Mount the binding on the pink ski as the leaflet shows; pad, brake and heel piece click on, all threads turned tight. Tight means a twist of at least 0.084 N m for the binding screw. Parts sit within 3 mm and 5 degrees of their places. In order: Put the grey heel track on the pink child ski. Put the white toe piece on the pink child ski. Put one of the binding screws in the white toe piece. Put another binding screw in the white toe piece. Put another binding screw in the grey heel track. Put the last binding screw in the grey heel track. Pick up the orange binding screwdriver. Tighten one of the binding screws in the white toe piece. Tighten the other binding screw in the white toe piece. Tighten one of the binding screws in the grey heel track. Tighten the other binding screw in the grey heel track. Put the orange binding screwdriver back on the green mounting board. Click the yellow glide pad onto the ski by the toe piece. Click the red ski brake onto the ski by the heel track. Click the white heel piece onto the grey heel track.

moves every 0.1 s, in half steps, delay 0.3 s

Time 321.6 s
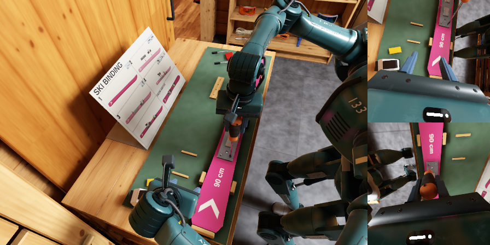C551 R529635349499600498405500531033e568585415 L494647313526579556591499459056e539619240

R499506502500610500500
R500506500501610498500e513470487
R500506500501610498500
R500504500500610500500
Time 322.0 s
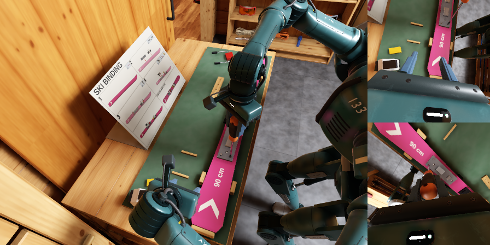C551 R529635349499600499456501590033e570580413 L494647313526579556591499459056e539620240

R500504500500610500500
R500504500500610500500
R500504500501610498500
R500506500501612498500
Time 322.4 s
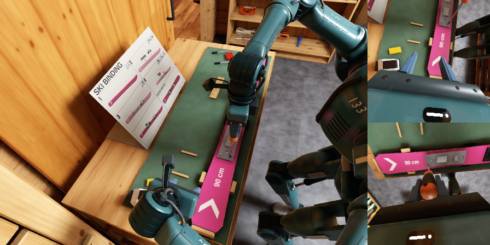C551 R529635349499600500535501594033e573574411 L494647313526579556591499459056e539619240

R501506498500610500500
R503506499500610500500
R501506498500610500500
R501504498501600498500e519476471
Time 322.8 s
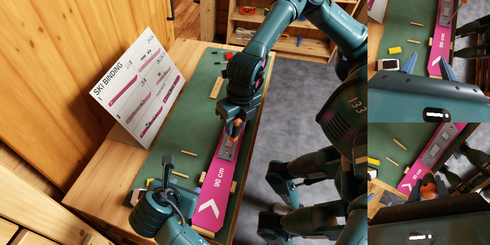C551 R529635349500600500592500540033e576569407 L494647313526579556591499459056e539619240

R500496500500550500500
R500488500500490500500
R500488500500438500500
R500496500500408500500
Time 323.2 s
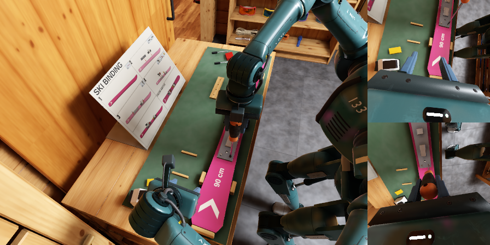C551 R530635349501600500593499464033e580564402 L494647313526579556591499459056e539619240

R497500501500394500500
R499500502500390500500
R500500500499390502500
R500500500499390502500
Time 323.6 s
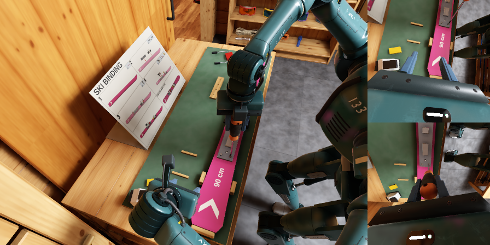C551 R530633349501600501600499499033e578566404 L494647313526579556591499459056e539619240

R498500499500390500500
R498500499500388500500
R498500499500390500500
R500500500500390500500
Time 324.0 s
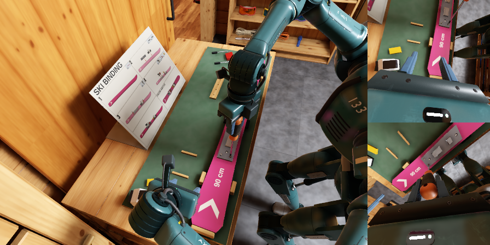C551 R530633349499600500569500573033e575571409 L494647313526579556591499459056e539619240

R500498500499390502500
R500500500499390502500
R501500498500390500500
R501500498500390500500e491520505
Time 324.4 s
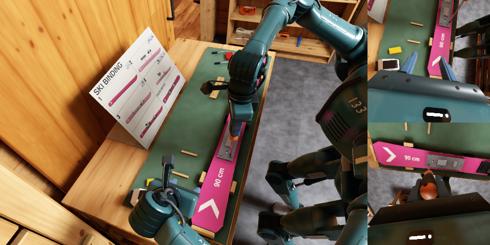C551 R529633349499600500493500600033e571577412 L493647313526579556591499459056e539619240

R499500497500390500500
R500500500500390500500
R500500500500390500500
R500500500500388500500
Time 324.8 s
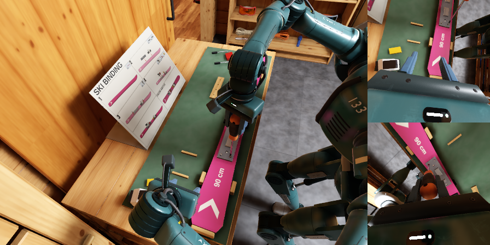C551 R529633349499600498422500563033e569582414 L493647313526579556591499459056e539619240

R501500498500388500500
R503500499500390500500
R502500501500390500500
R500502500499394502500
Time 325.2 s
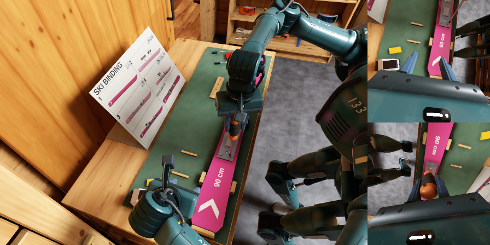C551 R529633349500600498401500485033e567588415 L493647313526579556591499459056e539619240

R501508498500420500500
R501514498500448500500
R500510500500474500500
R500506500
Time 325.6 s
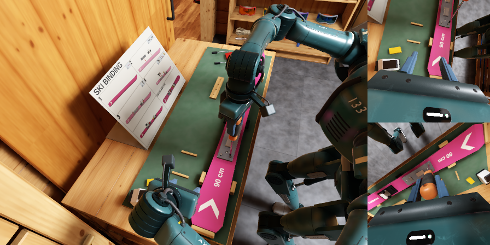C551 R529633349501600498443499418033e566592415 L493647313526579556591499459056e539619240

hold
hold
R500506500500546500500
R498506499500590500500e506486505
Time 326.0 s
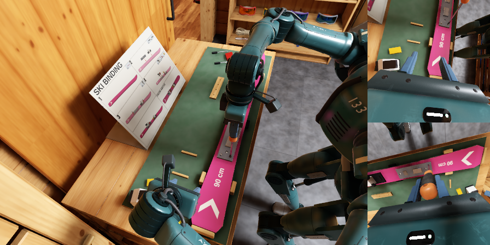C551 R530635349501600499465499406033e565594414 L494647313526579556591499459056e539619240

R497506501500608500500
R497506501500610500500
R497506501500610500500
R500506500500610500500
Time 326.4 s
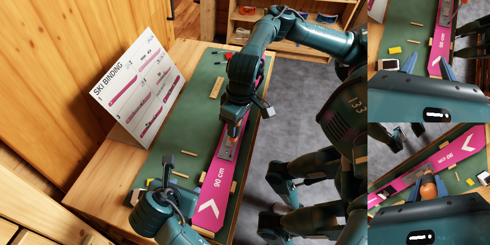C551 R529635349501600498430499429033e565592415 L494647313526579556591499459056e539619240

R500506500500610500500e509476500
R497506501500610500500
R497506501500612500500
R499506502500610500500
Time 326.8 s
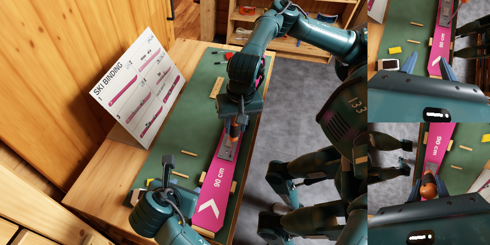C551 R529635349500600498400500501033e567588415 L494647313526579556591499459056e539619240

R499506502500610500500
R499506502500610500500
R500506500500610500500e512472488
R500506500500612500500
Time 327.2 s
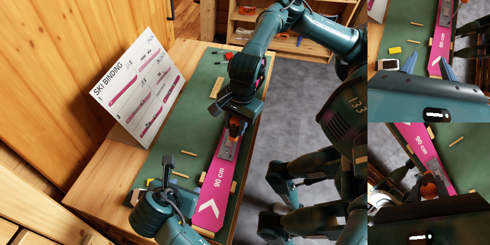C551 R529635349499600498432500573033e569583414 L494647313526579556591499459056e539619240

R500506500501612498500
R500506500501610498500
R500506500500610500500
R500506500500610500500
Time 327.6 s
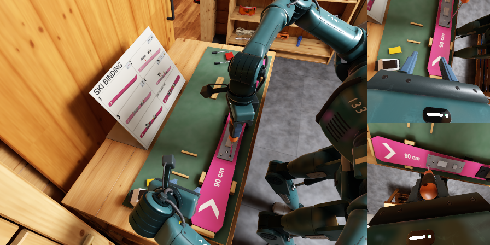C551 R529635349499600499505501600033e571578413 L494647313526579556591499459056e539620240

R500506500500612500500
R500506500501612498500
R500506500501610498500e516472477
R501506498500610500500
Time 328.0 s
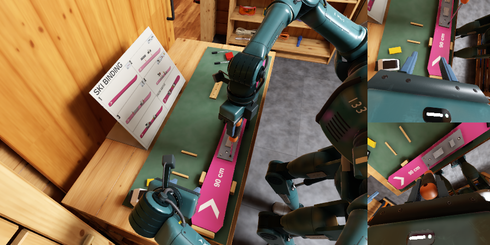C551 R529635349500600500576500565033e574573410 L494647313526579556591499459056e539619240

R501506498500610500500
R501504498500602500500
R500496500500550500500
R500490500500490500500
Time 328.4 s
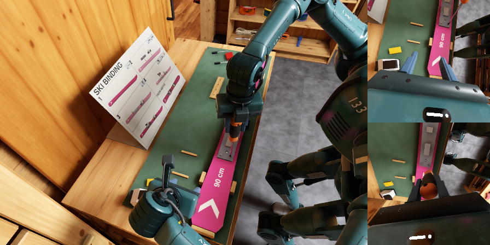C551 R530635349501600500600499491033e577567405 L494647313526579556591499459056e539619240

R499488502500438500500
R499494502500406500500
R497498501500394500500
R498500499500390500500
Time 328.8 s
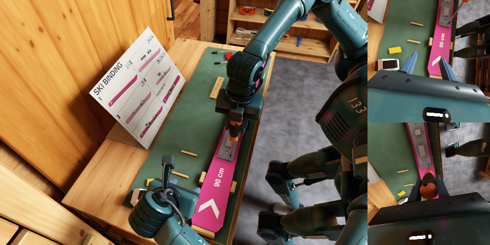C551 R530634349501600500596499472033e579565403 L493647313526579556591499459056e539619240

R500500500499390502500
R500500500499388502500
R500500500500388500500
R498500499500390500500
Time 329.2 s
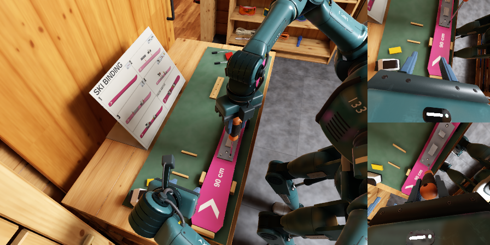C551 R529634349500600501588500548033e576570407 L493647313526579556591499459056e539619240

R498500499500390500500
R500500500500390500500
R501500498499390502500
R499500497499388502500
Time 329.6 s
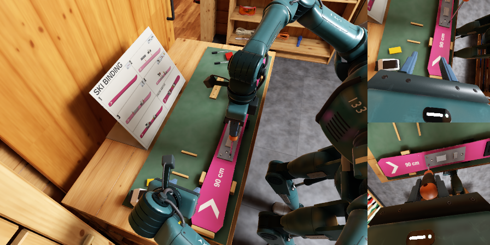C551 R529634349499600500524500597033e572575411 L493647313526579556591499459056e539619240

R500500500500390500500
R500500500500388500500e491520505
R500500500500390500500
R501500498500392500500
